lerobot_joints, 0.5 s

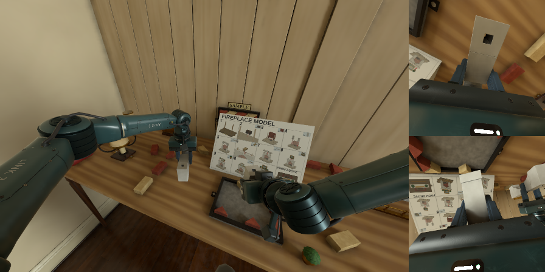R joints 116 34 -127 140 -148 70 -67, 428 -97 182, 76 16 -63, -21 98 0, 37. L joints 93 25 -103 68 -82 80 -132, 573 158 114, 0 -1 -100, -11 99 0, 40. Torso joints 334. Base. Camera 119 11 535, 85 11 -52, 13 -99 0
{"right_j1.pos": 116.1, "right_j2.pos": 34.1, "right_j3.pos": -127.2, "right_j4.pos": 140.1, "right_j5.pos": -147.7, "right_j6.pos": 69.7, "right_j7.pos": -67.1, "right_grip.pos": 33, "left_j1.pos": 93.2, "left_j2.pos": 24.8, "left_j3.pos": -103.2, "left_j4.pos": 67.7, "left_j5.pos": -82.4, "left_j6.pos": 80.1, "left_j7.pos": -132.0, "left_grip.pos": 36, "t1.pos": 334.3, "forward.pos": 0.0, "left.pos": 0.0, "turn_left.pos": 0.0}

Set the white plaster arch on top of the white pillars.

{"right_j1.pos": 116.3, "right_j2.pos": 34.1, "right_j3.pos": -127.1, "right_j4.pos": 140.3, "right_j5.pos": -147.6, "right_j6.pos": 69.8, "right_j7.pos": -67.1, "right_grip.pos": 1, "left_j1.pos": 99.9, "left_j2.pos": 26.6, "left_j3.pos": -102.0, "left_j4.pos": 70.9, "left_j5.pos": -78.9, "left_j6.pos": 85.5, "left_j7.pos": -90.5, "left_grip.pos": 27, "t1.pos": 333.9, "forward.pos": 0.0, "left.pos": 0.2, "turn_left.pos": 0.0}
